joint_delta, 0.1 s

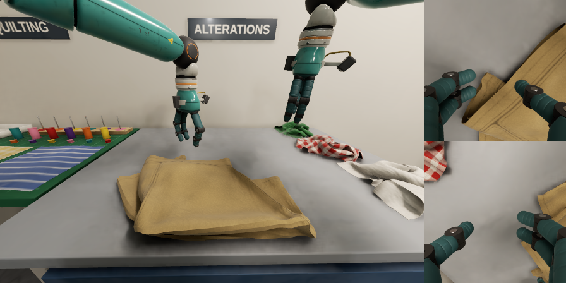R joints 94 61 -62 89 85 -90 -105, 578 -220 925, 11 0 -99, -88 46 -10, 54, tips 0 -36 145, 12 35 146, -12 35 146. L joints 106 32 -89 56 -82 78 -91, 614 71 835, 0 1 -100, -73 -68 -1, 48, tips 0 33 145, 12 -32 146, -12 -32 147. Torso joints 431. Base. Head 0 23. Camera 195 0 1002, 92 0 -39, 0 -100 0

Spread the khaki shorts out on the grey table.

R496506505501500498550501t500500500i500500500m500500500 L506486496509497495607501t500500500i500500500m500499500 B500500500
